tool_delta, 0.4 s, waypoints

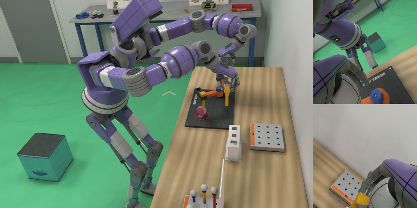R 228 697 1126, 1 100 0, 99 -1 -15, 19, tips 15 30 124, 23 63 125, 6 63 125, -10 43 56. L 284 764 1461, 0 100 0, 99 0 -13, 44, tips 15 -17 124, 24 -77 125, 6 -77 125, -10 -40 66. Base. Camera 970, -6 55 83, 99 12 0

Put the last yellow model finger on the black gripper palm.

R630402467499504466486t502521493i499489496m500490496r500500500 L500500500500500500499t500500500i499500500m500500500r500500500 B500500500
